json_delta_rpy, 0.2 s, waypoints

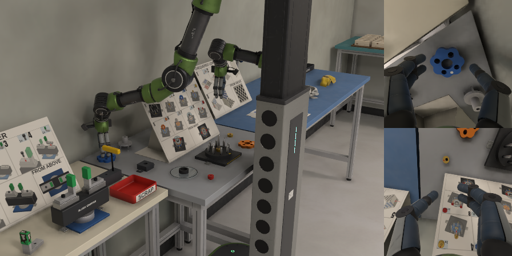R 293 -218 211, 0 0 -100, -27 96 0, 36, tips 0 -27 146, 12 26 146, -12 26 146. L 558 312 47, 0 0 -100, 81 -58 0, 84, tips 0 51 146, 12 -50 147, -12 -50 146. Base. Camera -832 1705 856, 52 -78 -35, -83 -56 0

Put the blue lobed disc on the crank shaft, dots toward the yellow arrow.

{"right": {"position": {"x": 0.1, "y": 0.0, "z": 0.0}, "thumb": {"thumb_x": 0.0, "thumb_y": -0.3, "thumb_z": -0.7}, "index": {"index_x": 0.0, "index_y": 0.2, "index_z": 0.1}, "middle": {"middle_x": 0.0, "middle_y": 0.2, "middle_z": 0.1}}, "left": {"position": {"x": -0.7, "y": -0.8, "z": -5.8}, "thumb": {"thumb_x": 0.0, "thumb_y": 0.3, "thumb_z": 0.0}, "index": {"index_x": 0.0, "index_y": -0.3, "index_z": 0.0}, "middle": {"middle_x": 0.0, "middle_y": -0.3, "middle_z": 0.0}}, "base": {"forward": -0.1, "left": 0.0, "turn_left": 0.0}}
